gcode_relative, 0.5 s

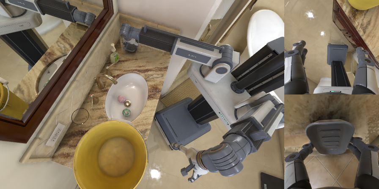R 389 -691 927, -33 -30 -89, 69 -73 0, 82, tips 0 -52 146, 12 45 146, -12 49 147. L 547 173 1109, 13 0 -99, 0 -100 0, 126, tips 0 75 145, 12 -74 147, -12 -74 147. Camera 746 45 1736, -26 -34 -90, -89 45 9

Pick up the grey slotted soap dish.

T1 G91 G1 X2.3 Y4.7 Z13.8 A-0.5 B-0.7 C-1.0 S65.3
T1 M100 (thumb) 0.0 10.8 -3.8
T1 M100 (index) 0.0 -11.3 -2.6
T1 M100 (middle) 0.0 -11.4 -2.7
